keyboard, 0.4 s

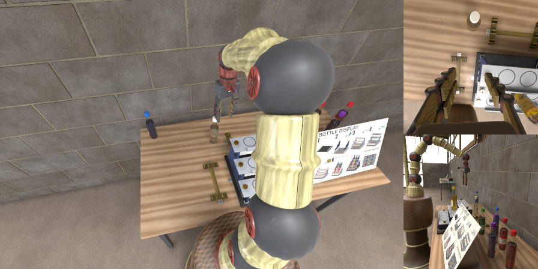R 104 594 607, 1 100 -1, 94 -1 33, 54. Base. Camera 1714, 0 77 63, 100 0 0

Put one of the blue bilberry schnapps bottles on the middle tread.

> a81 f22 w33 q31
